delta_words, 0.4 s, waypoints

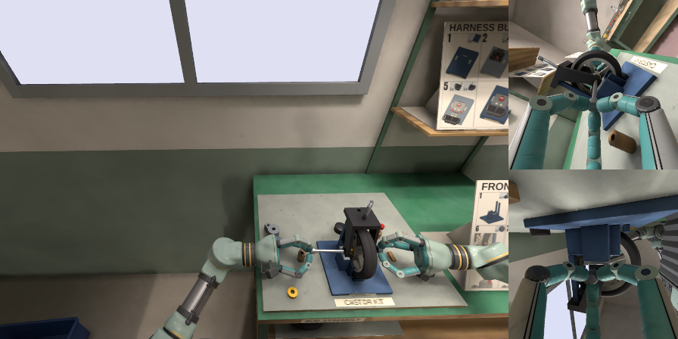R 333 519 339, -95 20 26, -33 -54 -78, 14, tips 0 -16 132, 13 7 133, -13 6 132. L 152 518 334, 100 -3 5, 6 50 -87, 12, tips 0 14 132, 13 -6 133, -13 -5 133. Base. Camera 613, 0 60 80, 100 0 0

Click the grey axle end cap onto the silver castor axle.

R right 0 close 14t500503499i495498497m505496496 L right 16 up 2 tipright 1 close 12t500488491i488511488m513509489 B500500500
